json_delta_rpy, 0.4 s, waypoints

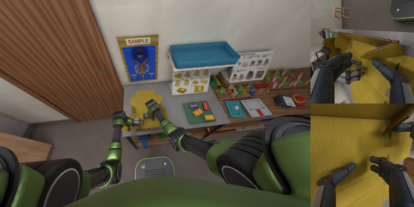R 530 23 807, -1 46 -89, -3 89 46, 32, tips 0 -23 143, 12 26 146, -12 26 146. L 455 88 854, 3 -78 -62, -2 62 -78, 46, tips 0 32 145, 12 -31 147, -12 -31 147. Base. Head -6 57. Camera 96 -6 1726, 54 -5 -84, -10 -99 0

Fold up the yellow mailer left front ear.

{"right": {"position": {"x": -4.2, "y": -1.6, "z": -16.0}, "rotation": {"roll": 0.4, "pitch": 0.7, "yaw": 0.1}, "grip": 0.53, "thumb": {"thumb_x": 0.0, "thumb_y": -34.0, "thumb_z": 3.0}, "index": {"index_x": 0.0, "index_y": 0.5, "index_z": 0.0}, "middle": {"middle_x": 0.0, "middle_y": 0.5, "middle_z": -0.1}}, "left": {"position": {"x": 47.8, "y": 55.5, "z": 8.0}, "rotation": {"roll": 6.6, "pitch": 0.5, "yaw": 0.0}, "grip": 0.01, "thumb": {"thumb_x": 0.0, "thumb_y": -30.2, "thumb_z": -11.1}, "index": {"index_x": 0.0, "index_y": 24.2, "index_z": -7.1}, "middle": {"middle_x": 0.0, "middle_y": 24.2, "middle_z": -7.1}}, "head": {"pan": 0.2, "tilt": 0.0}}
